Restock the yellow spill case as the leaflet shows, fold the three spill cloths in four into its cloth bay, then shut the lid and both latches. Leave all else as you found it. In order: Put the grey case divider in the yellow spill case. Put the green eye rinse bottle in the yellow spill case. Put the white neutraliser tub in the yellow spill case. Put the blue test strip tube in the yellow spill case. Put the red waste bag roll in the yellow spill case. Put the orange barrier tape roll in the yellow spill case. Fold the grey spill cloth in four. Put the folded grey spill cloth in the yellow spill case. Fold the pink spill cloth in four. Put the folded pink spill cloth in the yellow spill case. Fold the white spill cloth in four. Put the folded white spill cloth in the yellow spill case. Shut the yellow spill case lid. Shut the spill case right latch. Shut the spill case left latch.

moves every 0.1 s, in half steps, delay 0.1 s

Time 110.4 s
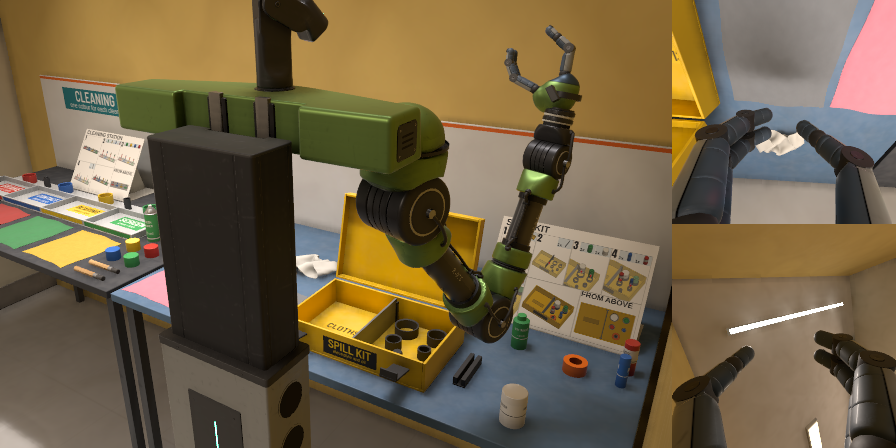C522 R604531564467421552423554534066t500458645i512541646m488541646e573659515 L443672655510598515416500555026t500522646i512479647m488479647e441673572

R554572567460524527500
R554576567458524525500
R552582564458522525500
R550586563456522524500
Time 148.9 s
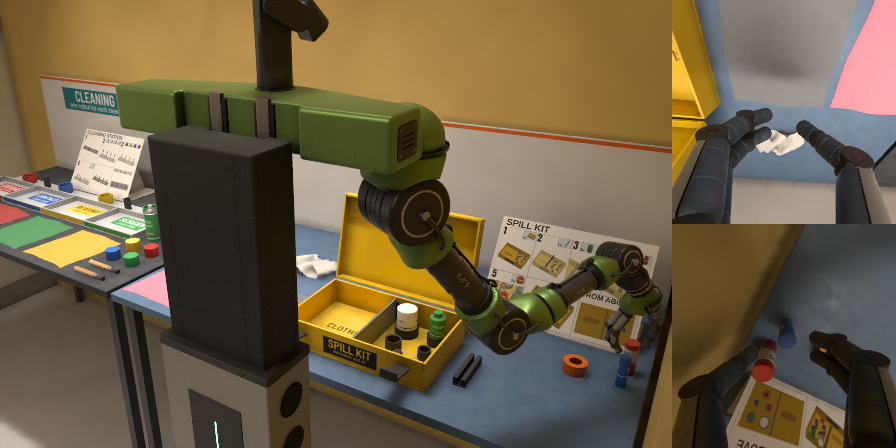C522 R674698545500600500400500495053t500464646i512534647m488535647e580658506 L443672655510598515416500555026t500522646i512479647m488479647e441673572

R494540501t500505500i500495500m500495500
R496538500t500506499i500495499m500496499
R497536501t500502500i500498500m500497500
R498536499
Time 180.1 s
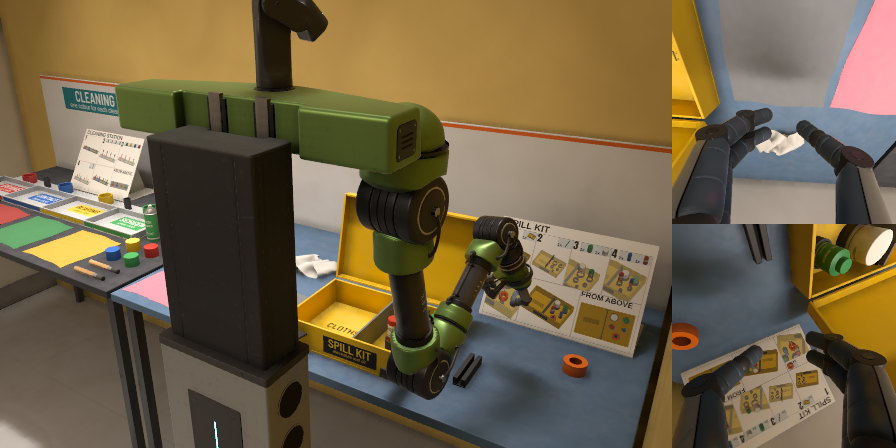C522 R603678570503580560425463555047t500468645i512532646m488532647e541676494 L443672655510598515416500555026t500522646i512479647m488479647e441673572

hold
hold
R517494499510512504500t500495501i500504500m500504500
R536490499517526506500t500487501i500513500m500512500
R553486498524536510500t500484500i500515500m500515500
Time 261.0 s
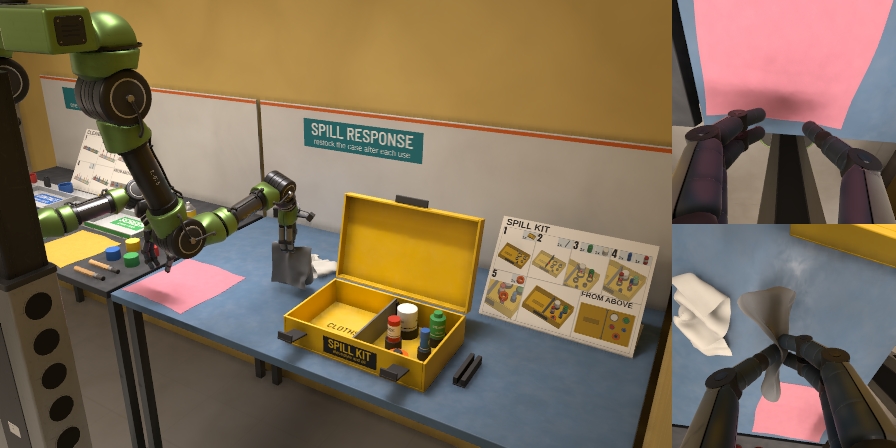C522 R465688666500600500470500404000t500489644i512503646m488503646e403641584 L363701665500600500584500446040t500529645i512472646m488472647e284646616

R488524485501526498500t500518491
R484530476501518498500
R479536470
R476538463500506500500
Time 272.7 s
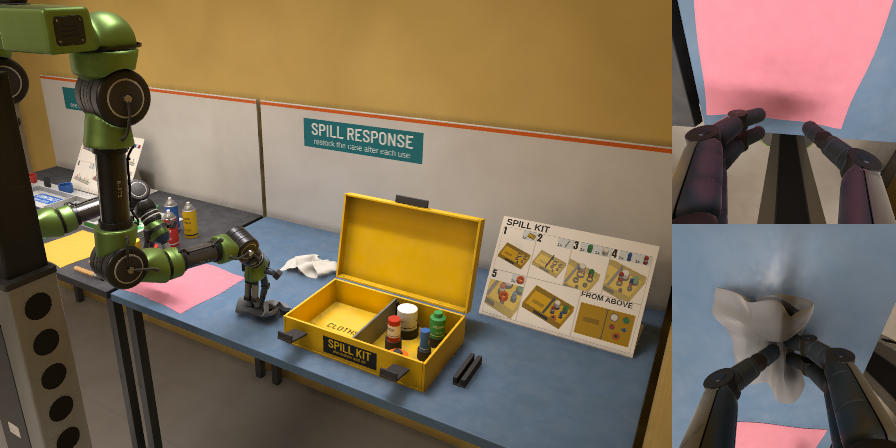C522 R443716631500600500461500408003t500487644i512507646m488507646e376645554 L363701665500600500584500446040t500529645i512472646m488472647e285646617

R500492500
R498496499
hold
hold
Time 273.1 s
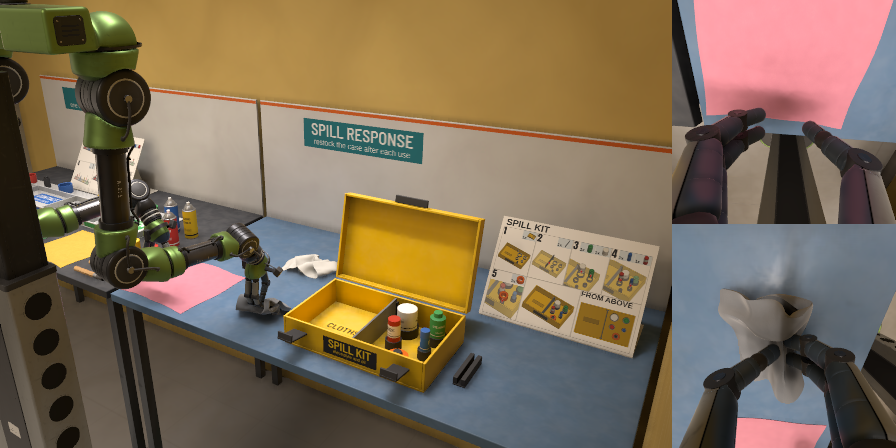C522 R443714631500600500461500408003t500487644i512507646m488507646e376645554 L363701665500600500584500446040t500529645i512472646m488472647e285646617

R498494499
R502486501
R502474504
R506462506
R508448510
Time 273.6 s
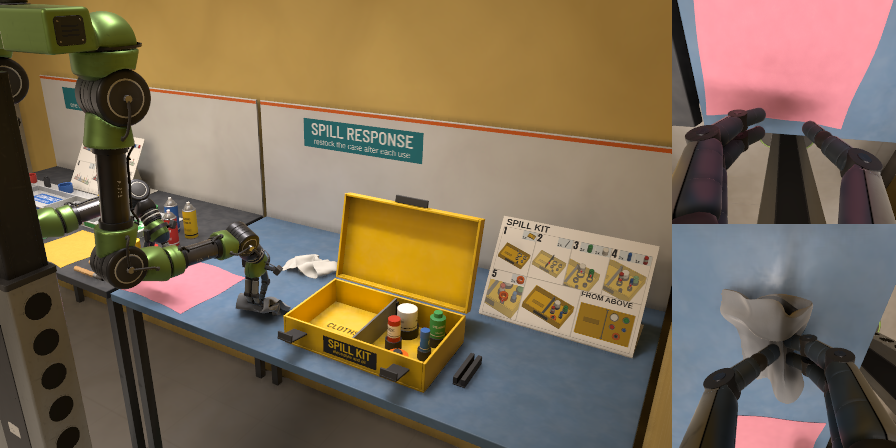C522 R443712631500600500461500408003t500487644i512507646m488507646e376645555 L363701665500600500584500446040t500529645i512472646m488472647e285646617

R511440512
R513434513
R513432513
R514430511
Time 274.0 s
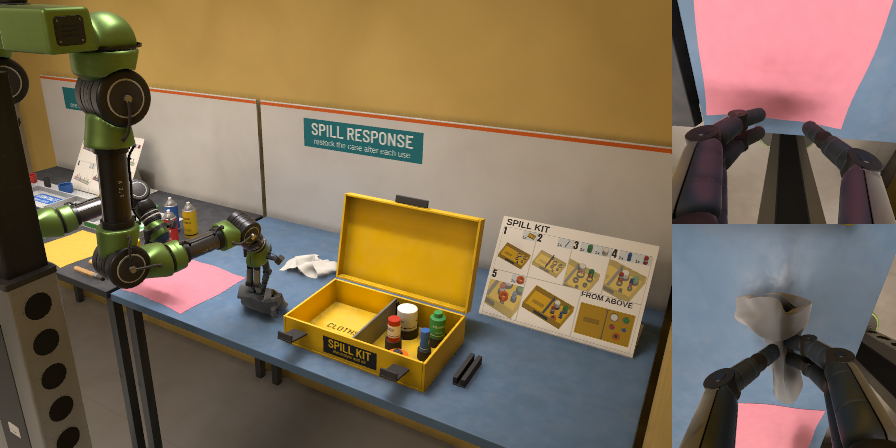C522 R445703633500600500461500408003t500487644i512507646m488507646e378646556 L363701665500600500584500446040t500529645i512472646m488472647e285646617

R516428508
R524426503500502500500
R533424500500504500500
R542422493500506500500
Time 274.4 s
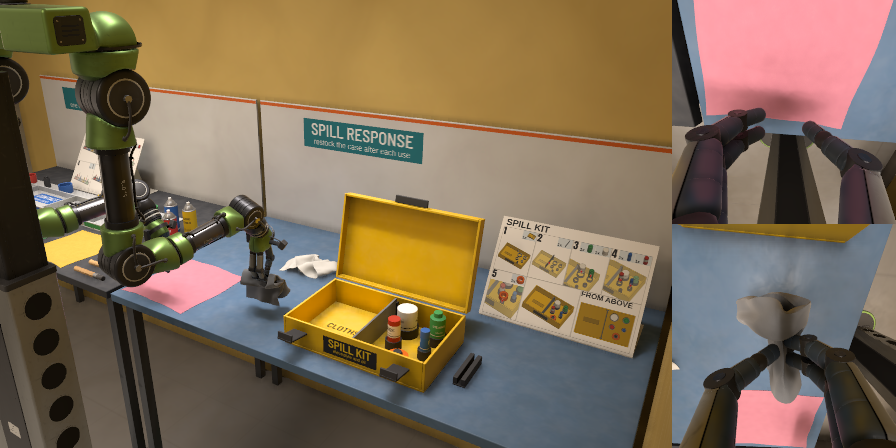C522 R448692635500600500460500408003t500487644i512507646m488507646e380646559 L363701665500600500584500446040t500529645i512472646m488472647e285646617

R550422489500506500500
R558428482500506500500
R565436479500506500500
R574452476500508500500
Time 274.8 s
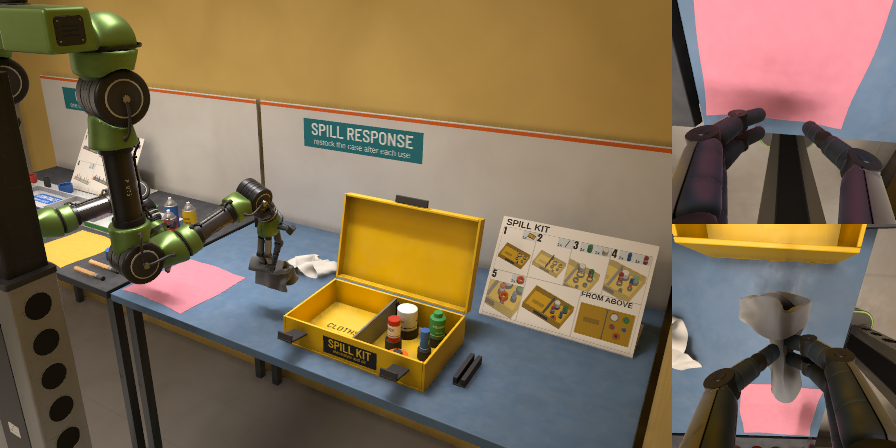C522 R456681633500600501457500410003t500487644i512507646m488507646e385646564 L363701665500600500584500446040t500529645i512472646m488472647e285646617

R584466472498508499500
R589480468498508499500
R592488466
R594492467500506500500
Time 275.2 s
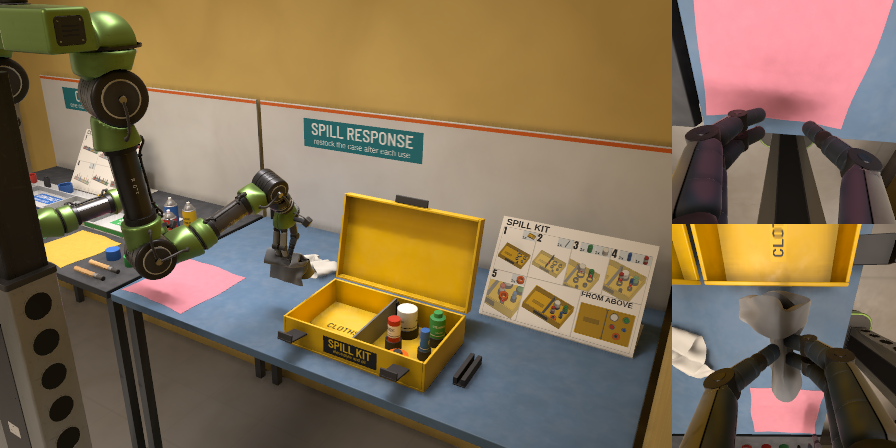C522 R469676629500600500454500411003t500487644i512507646m488507646e393645568 L363701665500600500584500446040t500529645i512472646m488472647e285646617

R597494466500506500500
R596496468501506498500
R596496468501508498500
R595500473
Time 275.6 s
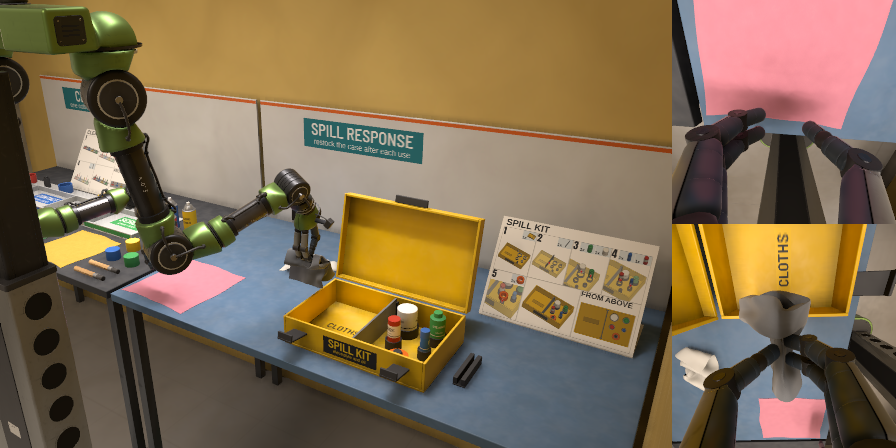C522 R484675624499600500451500413003t500487644i512507646m488507646e403644572 L363701665500600500584500446040t500529645i512472646m488472647e284646617

R595502480498506499500
R596508490498506499500
R595510499
R594516505501506498500
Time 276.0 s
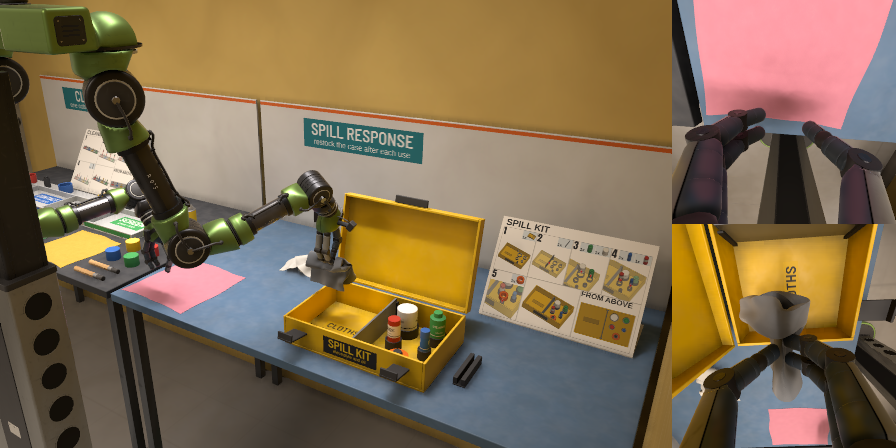C522 R499676621499600500448500415003t500488644i512507646m488507646e415640575 L363701665500600500584500446040t500529645i512472646m488472647e284646617

R589518509
R579524510501504498500
R563526509
R541522507
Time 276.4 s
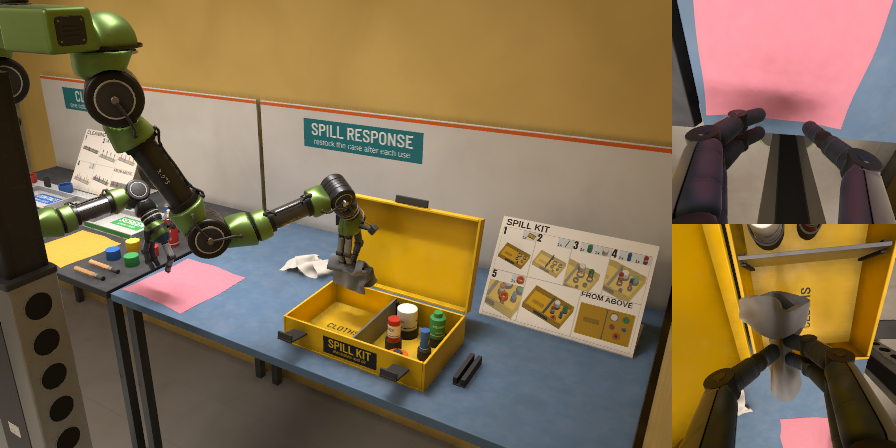C522 R514680623499600500446500416003t500488644i512507646m488507646e425635578 L364701665500600500584500446040t500529645i512472646m488472647e284646616

R519512503
hold
hold
hold
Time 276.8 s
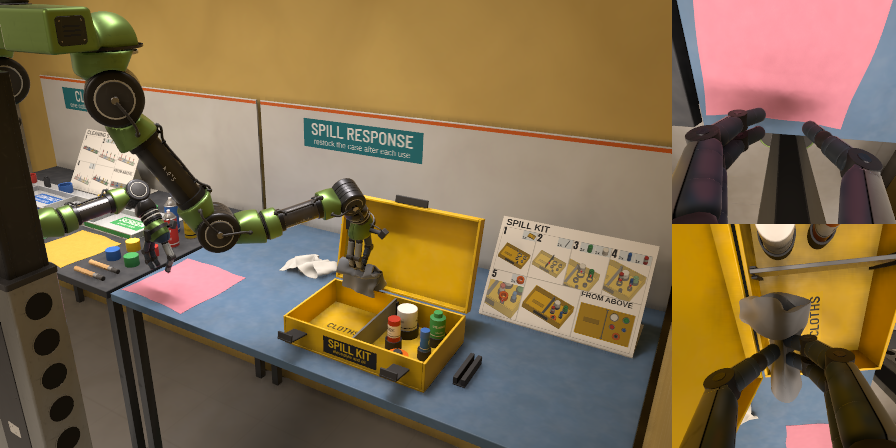C522 R518682623500600500446500416003t500488644i512507646m488507646e427634578 L364701665500600500584500445040t500529645i512472646m488472647e284646616

R500514500
R504530500
R504546500500502500500
R502552501
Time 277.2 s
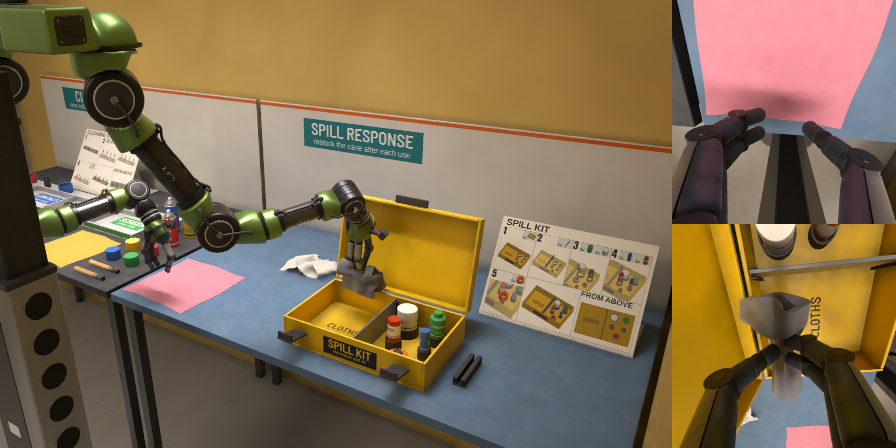C522 R518685624500600500446500416003t500488644i512507646m488507646e428633578 L363701665500600500584500446040t500529645i512472646m488472647e284646616

R498552499
R495552497
R492548490
R488544485
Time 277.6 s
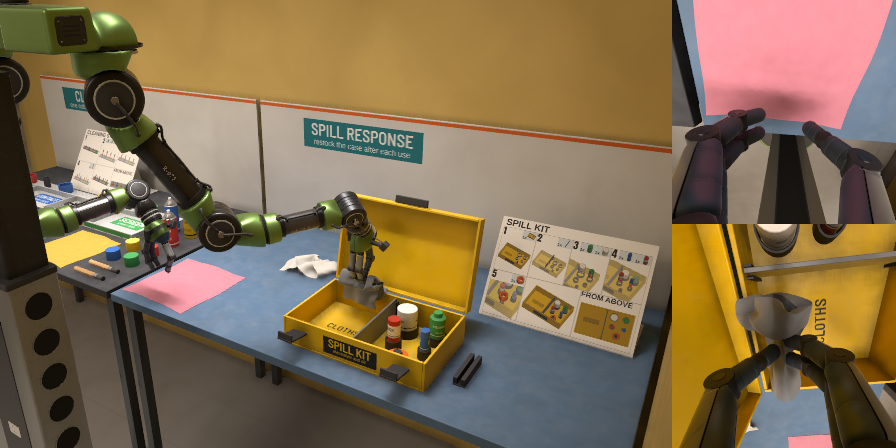C522 R518693623499600500445500416003t500488644i512507646m488507646e428634578 L364701665500600500584500446040t500529645i512472646m488472647e284646616

R483542478
R483538475
R479538473
R480536471
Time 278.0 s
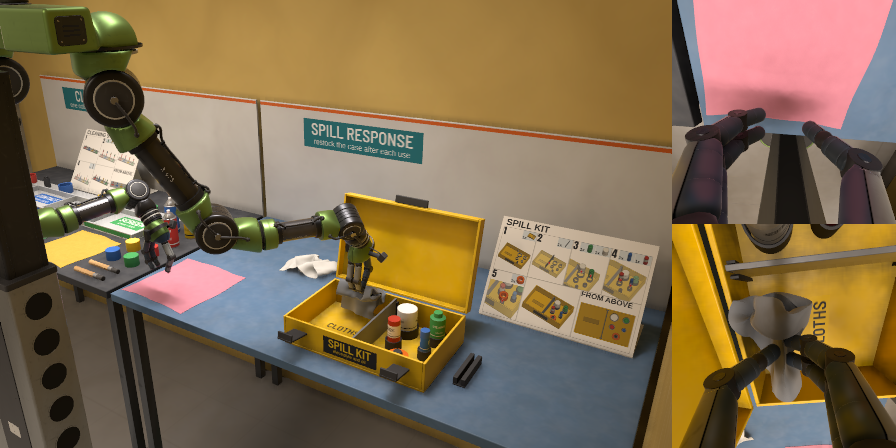C522 R516700620500600500445500416003t500488644i512507646m488507646e425635577 L364701665500600500584500446040t500529645i512472646m488472647e284646616

R479536470
R477536469
R477534469498500499500
R479532470497500501500
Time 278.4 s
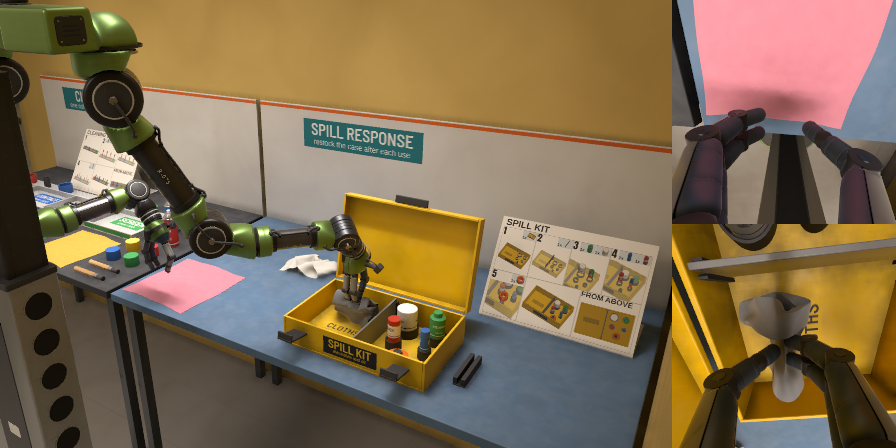C522 R514706616500600500445500416003t500488644i512507646m488507646e422637574 L364701665500600500584500446040t500529645i512472646m488472647e284646616

R477532469
R477532469496500502500
R475532468496500502500
R475530468495500504500
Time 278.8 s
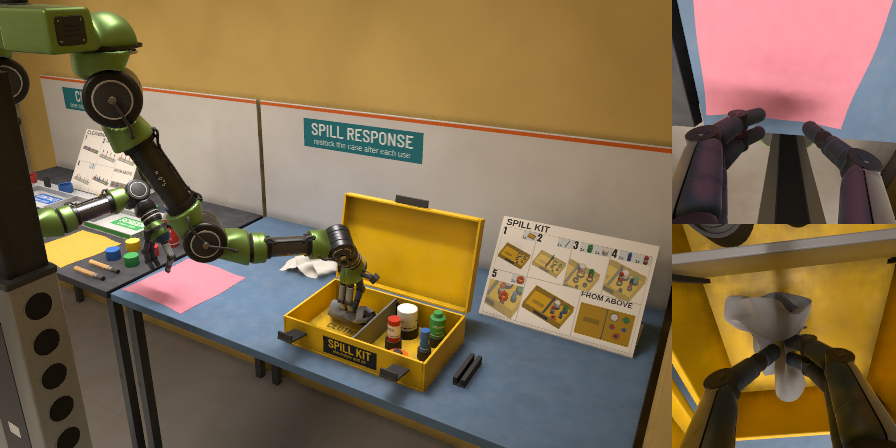C522 R511711611499600499445498416003t500488644i512507646m488507646e420638573 L364701665500600500584500446040t500529645i512472646m488472647e284646617

R476528466495500504500
R476524466
R476520466494500501500
R475518468494500501500
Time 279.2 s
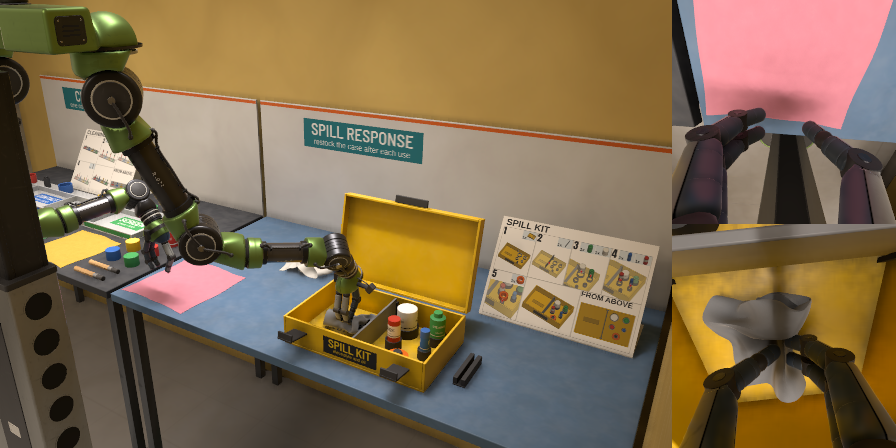C522 R507716606497600496445495416003t500488644i512507646m488508646e417639571 L364701665500600500584500446040t500529645i512472646m488472647e284646617

R475514468493500503500
R476512466495500504500
R478510467495500504500i500484492
R479510470t500519491
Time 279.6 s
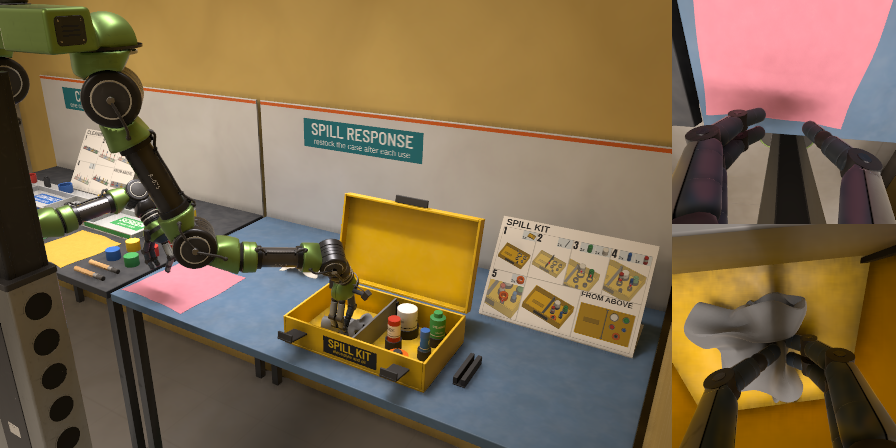C522 R504718601496600494446492417003t500488644i512508647m488508646e415640570 L363701665500600500584500446040t500529645i512472646m488472647e284646617

R482510477496500502500
R486508484
hold
hold
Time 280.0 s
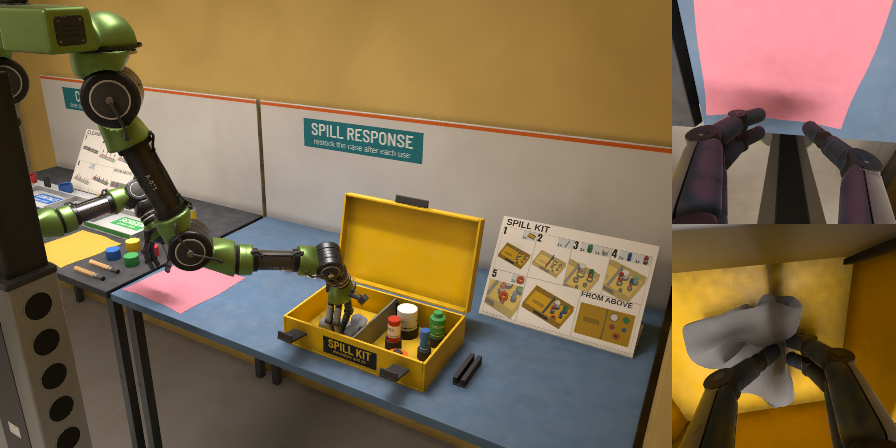C522 R502720598495600492446490417003t500488644i512508647m488508646e413641569 L363701665500600500584500446040t500529645i512472646m488472647e284646617

hold
Rm500485493
Rt500514493i500489494m500490495
Rt500500498i500503498m500504499
Rt500487501i500517500m500517501
Rt500483502i500520501m500520501
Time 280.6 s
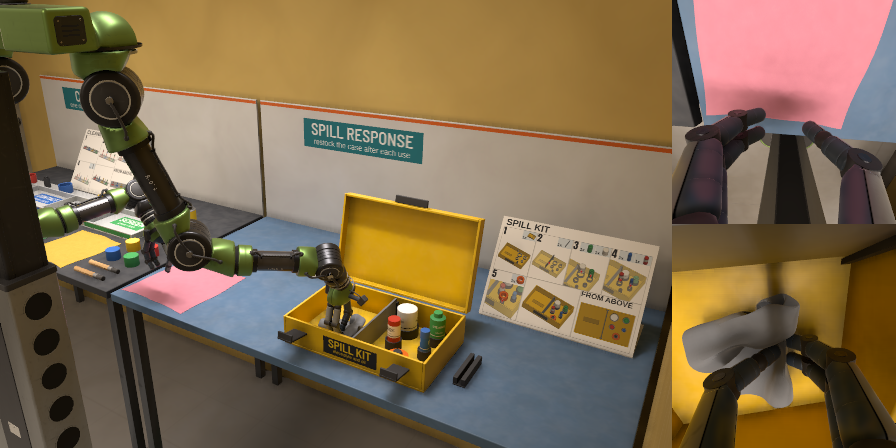C522 R501720598495600492446490417005t500487643i512510646m488510645e413641569 L363701665500600500584500446040t500529645i512472646m488472647e284646617

Rt500482502i500519501m500518501
Rt500486501i500509500m500509500
Rt500491501m500503500
hold
